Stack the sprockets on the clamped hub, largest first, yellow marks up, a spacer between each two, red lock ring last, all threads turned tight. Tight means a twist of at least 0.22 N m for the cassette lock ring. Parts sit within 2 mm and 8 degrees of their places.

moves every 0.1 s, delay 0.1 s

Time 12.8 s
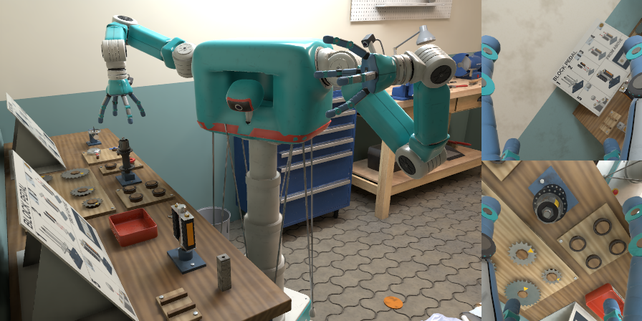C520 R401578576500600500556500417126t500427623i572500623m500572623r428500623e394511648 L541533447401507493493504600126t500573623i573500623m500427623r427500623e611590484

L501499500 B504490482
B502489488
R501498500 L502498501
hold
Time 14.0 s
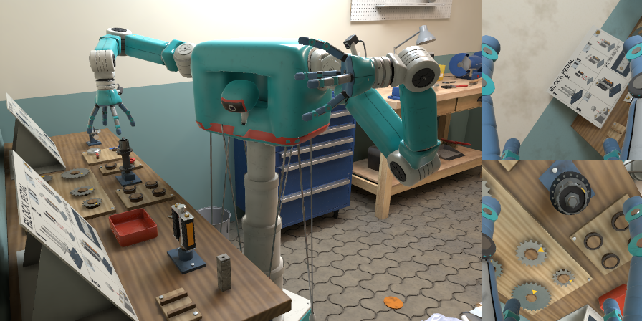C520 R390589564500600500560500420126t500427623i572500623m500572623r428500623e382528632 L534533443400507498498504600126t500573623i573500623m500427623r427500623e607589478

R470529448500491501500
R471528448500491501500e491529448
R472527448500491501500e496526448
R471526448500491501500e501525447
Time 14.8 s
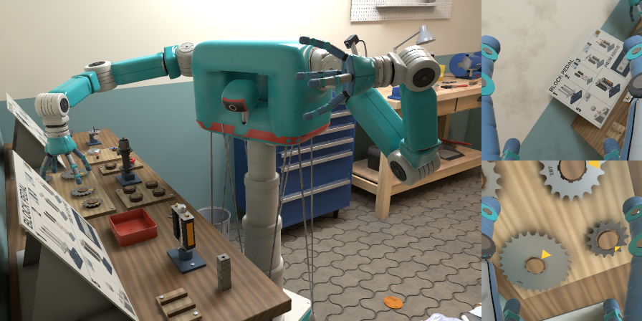C520 R366614519501600501579500439126t500427623i572500623m500572623r428500623e383550586 L534533443400507498498503600126t500573623i573500623m500427623r427500623e607589479

R485527474
R492525488500498501500
R496515497
hold
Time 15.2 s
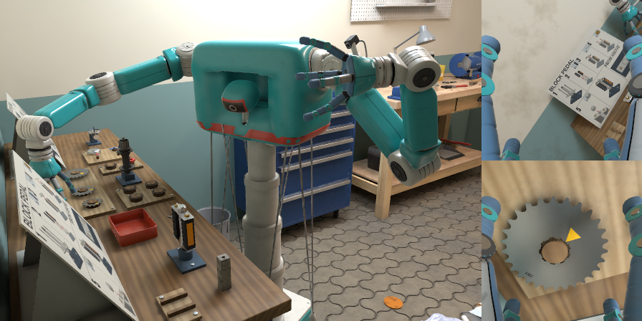C520 R360626510501600501583500444126t500427623i572500623m500572623r428500623e389556573 L534533443400507498498503600126t500573623i573500623m500427623r427500623e607589478

hold
hold
hold
hold
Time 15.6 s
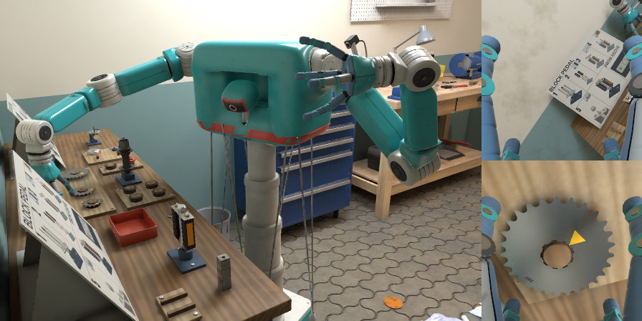C520 R360626510500600501583500444126t500427623i572500623m500572623r428500623e389556574 L534533443400507498498504600126t500573623i573500623m500427623r427500623e607589478

hold
hold
hold
R499506499499500500500t500505500i495500500m500495500r505500500
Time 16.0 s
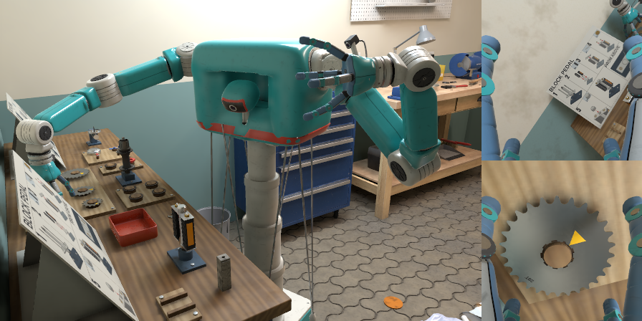C520 R360626510500600501583500444126t500427623i572500623m500572623r428500623e389556574 L534533443400507498498503600126t500573623i573500623m500427623r427500623e607589478

R497512498
R498513499t500504500i496500500m500496500r504500500
R500510500t500503500i496500500m500496500r504500500
R500505501t500503500i496500500m500496500r504500500
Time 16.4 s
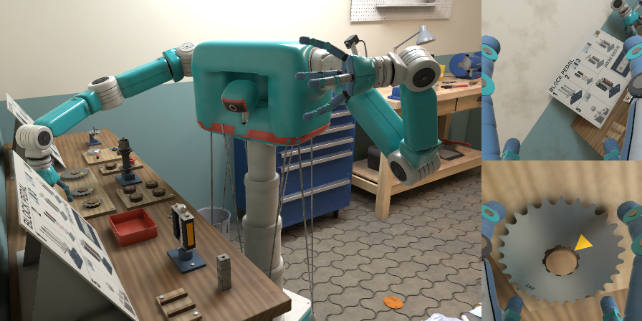C520 R359631509500600500582500443121t500433623i567500624m500567624r433500624e391559571 L534533443400507498498503600126t500573623i573500623m500427623r427500623e607589478

Rt500503500i496500500m500496500r504500500
Rt500503500i496500500m500496500r504500500
Rt500503500i496500500m500496500r499500500
Rt500502500i501500500m500501500
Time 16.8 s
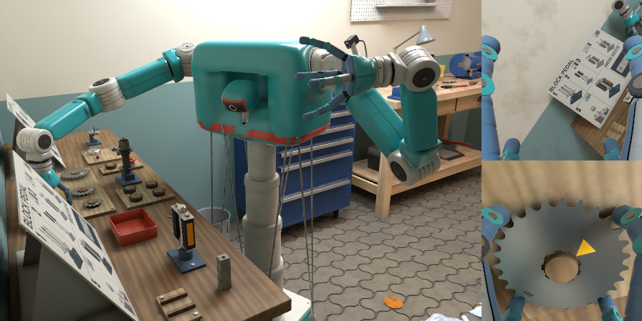C520 R359632509500600500582500443113t500436623i563500623m500563623r436500623e391559571 L534533443400507498498503600126t500573623i573500623m500427623r427500623e607589478

Rt500502501i495500501m500495501r506500501
Rm500494501
Rt500503501i494500501m500493501r507500501
hold
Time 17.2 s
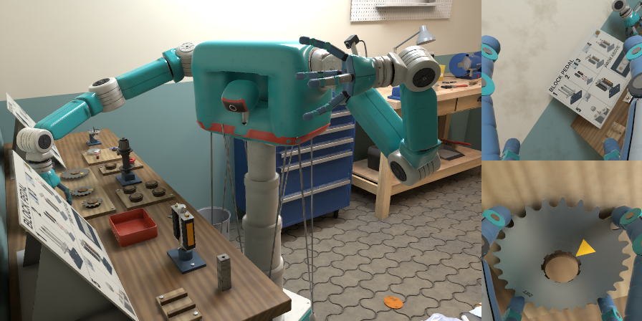C520 R359632509500600500582500443112t500437624i562500624m500562623r437500623e391559571 L534533443400507498498503600126t500573623i573500623m500427623r427500623e607589478

Rm500495501r505500501
hold
hold
R501487502
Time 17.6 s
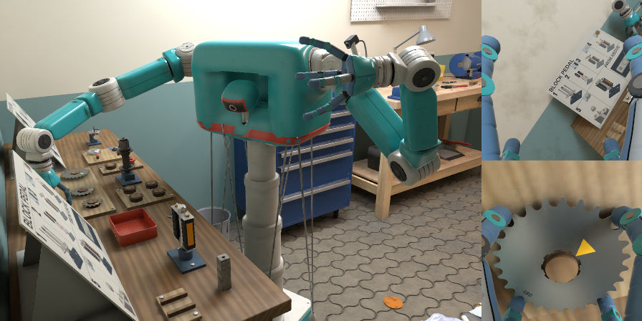C520 R359632509500600500582500443112t500437624i562500624m500562623r437500624e391559571 L534533443400507498498503600126t500573623i573500623m500427623r427500623e607589478

R503475505500501500500
R509469516500503500500
R516469529500505500500
R521468539500507500500e478480553
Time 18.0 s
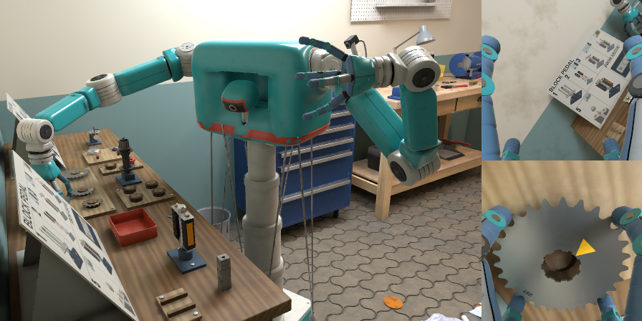C520 R362622514500600500581500441112t500437624i562500624m500562623r437500624e384554583 L534533443400507498498503600126t500573623i573500623m500427623r427500623e607589478

R525467545500508500500e482476554
R528468549500509500500
R528467551500509499500
R528467551500509499500
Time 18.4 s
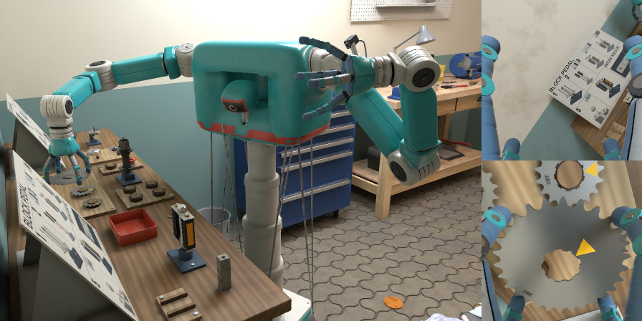C520 R372609533499600500573501432112t500437624i562500624m500562623r437500624e378544607 L534533443400507498498503600126t500573623i573500623m500427623r427500623e607589478

R528467550500509499500
R529468550501509499500
R529470551501509499500
R529477553500509500500
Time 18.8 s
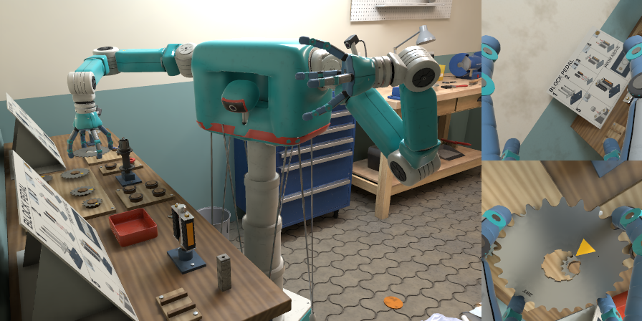C520 R384596554499600501564501423112t500437624i562500624m500562623r437500624e381532628 L534533443400507498498503600126t500573623i573500623m500427623r427500623e607589478

R530487555500509500500
R528499549500507499500
R522508538500505499500
R513513524501503499500m501494501
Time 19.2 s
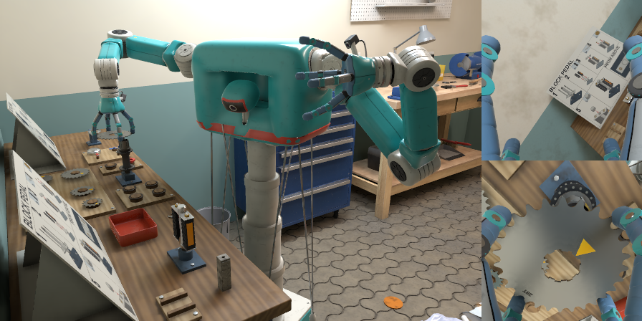C520 R396593576498600500555501416112t500437624i562500624m500562623r437500624e390519646 L534533444400507498498504600126t500573623i573500623m500427623r427500623e607589478

R505514510
R502510502m501494501
R500504500m501495501
Ri494500501m501495501
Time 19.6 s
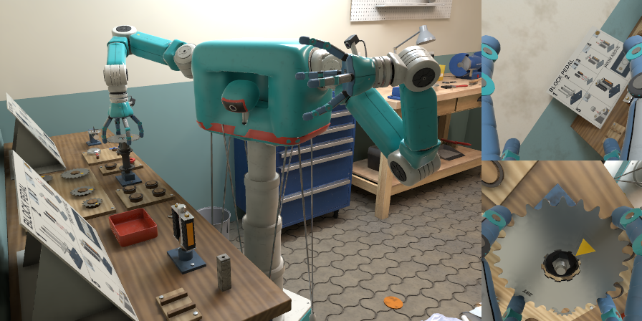C520 R398598580499600501553502415112t500437624i562500624m500562623r437500624e390520647 L534533443400507498498503600126t500573623i573500623m500427623r427500623e607589478

Rm501494501
Rm501494501
Rm501494501
R501499499m501495501
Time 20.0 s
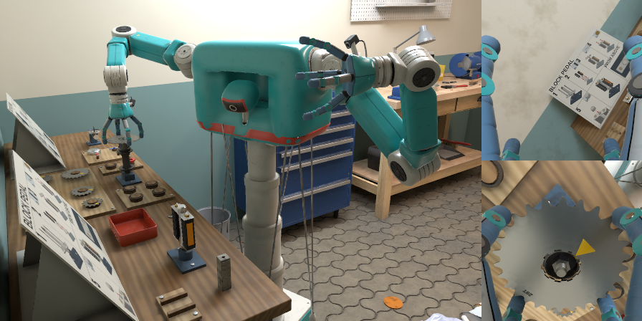C520 R398598580499600501553502415112t500437624i562500624m500562623r437500624e390520647 L534533444400507498498504600126t500573623i573500623m500427623r427500623e607589478

R501500499500500501500m501495501
R500501499m502495501
Rm502494501
R500500500m502494501
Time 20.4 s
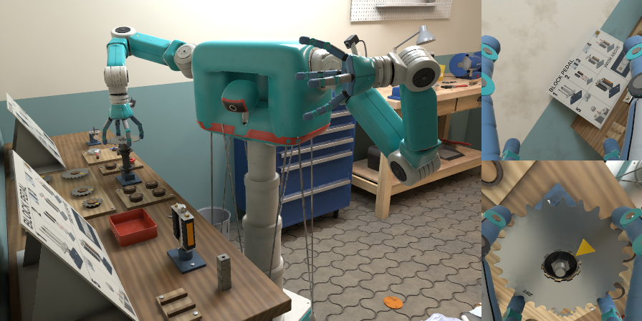C520 R398599579498600501553502415112t500437624i562500624m500562623r437500624e390521646 L534533444400507498498504600126t500573623i573500623m500427623r427500623e607589478

Rm502494501
Rm502495501
R501499501m502495501
Rm502495501
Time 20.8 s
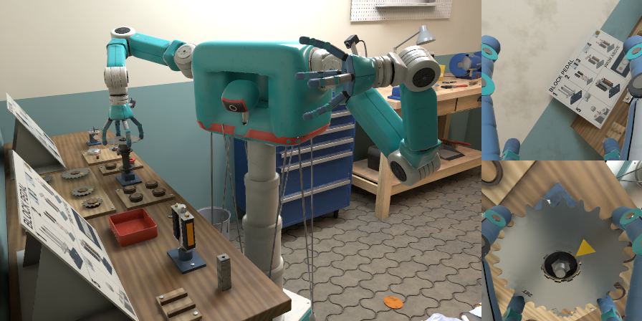C520 R398599579498600501553502415112t500437624i562500624m500562623r437500624e389521646 L534533444400507498498504600126t500573623i573500623m500427623r427500623e607589478

Rm502495501
R500499501m502495501
R499499501m502495501r505499501
R499499500i494499501m502495501r505499501
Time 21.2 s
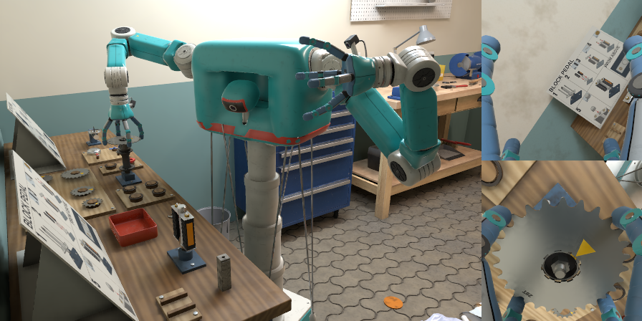C520 R398599580498600501553502415112t500437624i562500624m500562623r437500624e390521646 L534533444400507498498503600126t500573623i573500623m500427623r427500623e607589478

R500500500i494499501m502495501r505499501
R501501500i494499501m502494501r505499501
R501501500i494499501m502494501r505499501
Ri494499501m502494501r505499501
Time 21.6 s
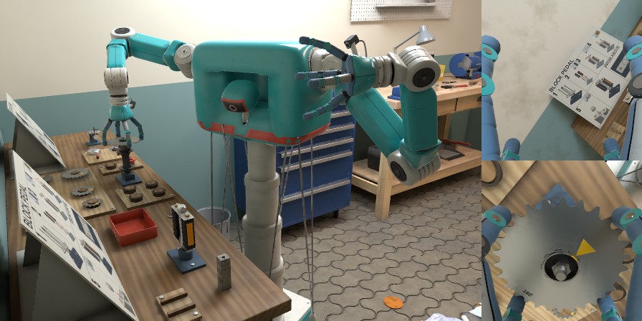C520 R398600580499600501553502415112t500437624i562500624m500562623r437500624e389522646 L534533444400507498498503600126t500573623i573500623m500427623r427500623e607589478

Ri494499501m502495501r505499501
Ri494499501m502495501r505499501
Ri494499501m502495501r505499501
R500502501i494499501m502495501r505499501
R501507501i494499501m502495501r505499501
R501511500i494499501m502495501r505499501
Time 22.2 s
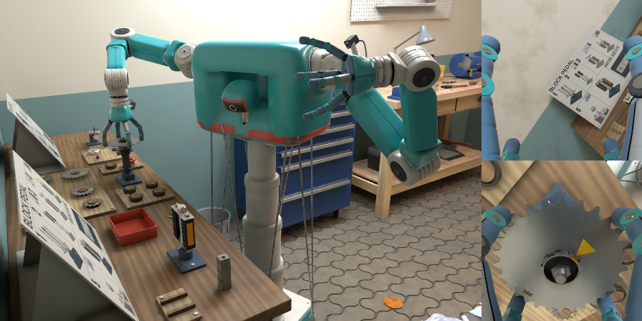C520 R398602580498600501553502415112t500437624i562500624m500562623r437500624e389522646 L534533444400507498498504600126t500573623i573500623m500427623r427500623e607589478

R500512500i493499501m502495501r505499501
R500509501i494499501m502495501r505499501
Ri494499501m502495501r505499501
R501499500i494499501m502495501r505499501
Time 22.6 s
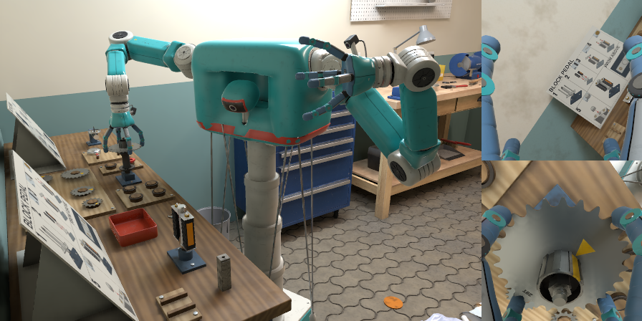C520 R398606580498600501553502415112t500437624i562500624m500562624r437500624e388525645 L534533444400507498498503600126t500573623i573500623m500427623r427500623e607589478

Ri494499501m502495501r505499501
Ri494499501m502495501r505499501
Ri494499501m502495501r505499501
Ri494499501m502495501r505499501
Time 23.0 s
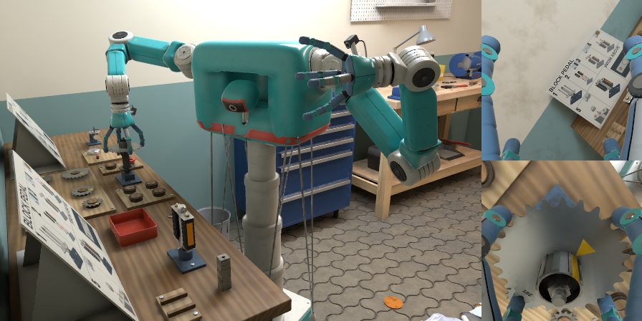C520 R398606580498600501553502415112t500437624i562500624m500562624r437500624e388525645 L534533444400507498498504600126t500573623i573500623m500427623r427500623e607589478

Ri494499501m502495501r505499501
Ri494499501m502495501r505499501
Ri494499501m502495501r505499501
Ri494499501m502495501r505499501
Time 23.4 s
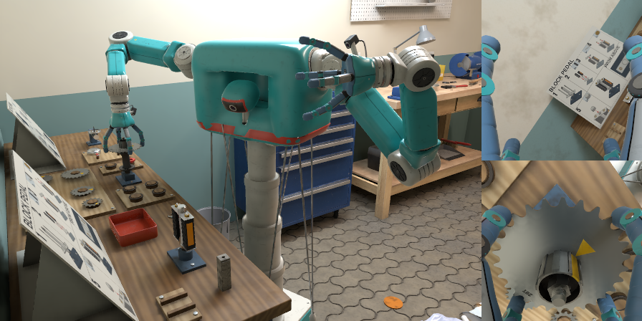C520 R398606580498600501553502415112t500437624i562500624m500562624r437500624e388525645 L534533444400507498498504600126t500573623i573500623m500427623r427500623e607589478

Ri494499501m502495501r505499501
R500499500t500502500i496499501m501496501r503499501
Rt500501500i499500500m500499500r501500500
Rt500499500i501500500m500501500r499500500
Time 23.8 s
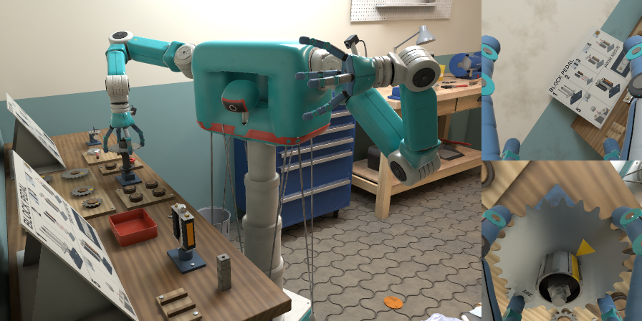C520 R398606579499600501553502415112t500437624i562500624m500562624r436500624e388525645 L534533444400507498498504600126t500573623i573500623m500427623r427500623e607589478

Rt500498500i502500500m500502500r498500500
Rt500496500i503500500m500504500r496500500
Rt500496500i504500500m500504500r496500500
Rt500497500i504500500m500504500
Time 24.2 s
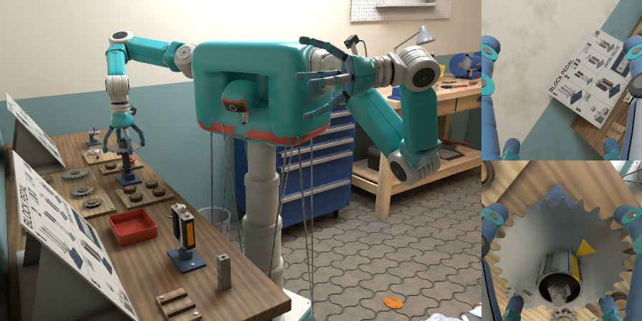C520 R398606579498600501553502415121t500432624i566500623m500566623r432500623e388525645 L534533444400507498498503600126t500573623i573500623m500427623r427500623e607589478

Ri503500500
hold
hold
hold
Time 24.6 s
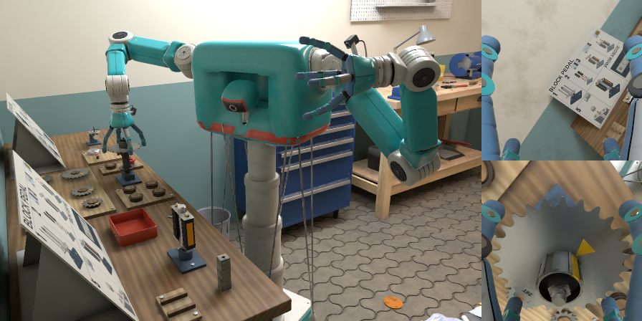C520 R398606579498600501553502415124t500431624i569500623m500569623r431500623e388525645 L534533444400507498498503600126t500573623i573500623m500427623r427500623e607589478

hold
R501486500t500505500i495500500m500495500r505500500
R501473498500501500500t500512500i488500500m500488500r512500500
R503464491500502500500i489500500m500489500r511500500
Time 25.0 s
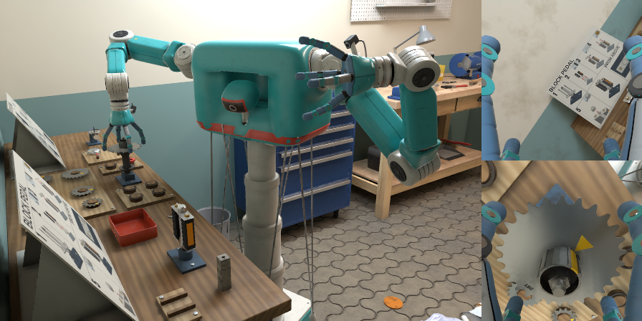C520 R398601579498600501553502415113t500437624i563500624m500563624r437500624e389522645 L534533444400507498498503600126t500573623i573500623m500427623r427500623e607589478

R507465480500504499500t500508499i489500499m500489499r511500499
R512475461500507499500t500505500i489500500m500489500r511500500e481516463
R517488444500510500500t500504500i488500500m500488500r512500500
R519501438499512500500t500505500i488500500m500488500r512500500
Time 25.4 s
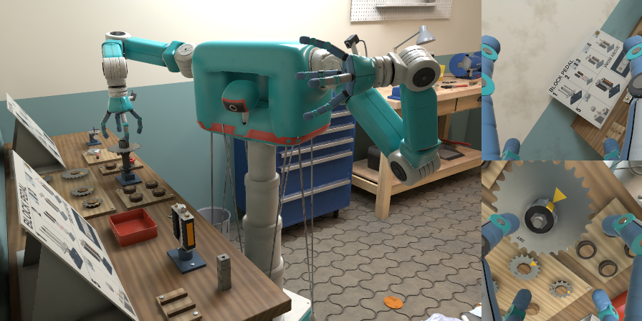C520 R403590564499600502544502410090t500446624i550500623m500549623r451500623e382528631 L534533444400507498498504600126t500573623i573500623m500427623r427500623e607590478

R518513444499513499500t500507500i489500500m500489500r511500500
R512535465499513500500t500508500i495500500m500495500r505500500
R505554486499512500500t500509500i496500500m500496500r504500500
R502560498499510500500t500509500
